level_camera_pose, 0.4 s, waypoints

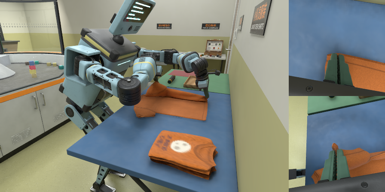R 76 311 1136, 27 71 65, 93 -3 -35, 4. L 384 384 1032, 37 92 15, -33 27 -90, 2. Base. Camera 439, 0 35 94, 100 0 0
R519578534527571565593497465004 L596596508537592515467527410002 B500500500

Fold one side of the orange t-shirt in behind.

R515586524529565570593497464006 L594598502539590519468533411005
